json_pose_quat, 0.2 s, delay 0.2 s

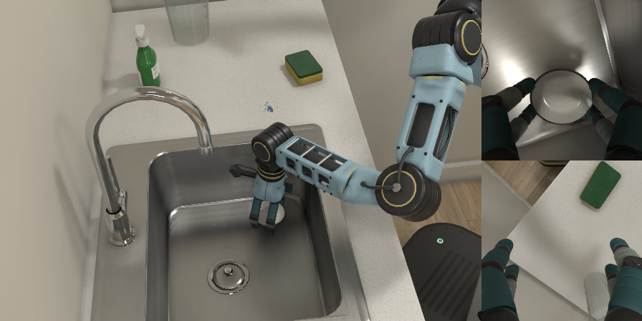R 570 21 1119, 0 0 -100, 0 100 0, 112, tips 19 -66 131, 19 66 131, -19 66 131, -19 -66 131. L 330 449 778, 9 3 -100, 37 -93 1, 60, tips 19 38 131, 19 -38 131, -19 -37 131, -19 37 131. Camera -325 1186 1913, 50 -51 -70, -76 -64 -8
{"right": {"position": [0.570, 0.021, 1.119], "rotation": [0.001, 0.000, -1.000, 0.001], "gripper": 0.112, "thumb": [0.019, -0.066, 0.131], "index": [0.019, 0.066, 0.131], "middle": [-0.019, 0.066, 0.131], "ring": [-0.019, -0.066, 0.131]}, "left": {"position": [0.330, 0.449, 0.778], "rotation": [0.005, -0.981, -0.190, -0.047], "gripper": 0.060, "thumb": [0.019, 0.038, 0.131], "index": [0.019, -0.038, 0.131], "middle": [-0.019, -0.037, 0.131], "ring": [-0.019, 0.037, 0.131]}}

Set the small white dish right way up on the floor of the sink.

{"right": {"rotation": [0.000, 0.000, -1.000, 0.000]}, "left": {"position": [0.329, 0.447, 0.743], "rotation": [0.010, -0.976, -0.215, -0.033], "gripper": 0.046, "thumb": [0.019, 0.024, 0.129], "index": [0.019, -0.014, 0.127], "middle": [-0.019, -0.014, 0.127], "ring": [-0.019, 0.014, 0.127]}}
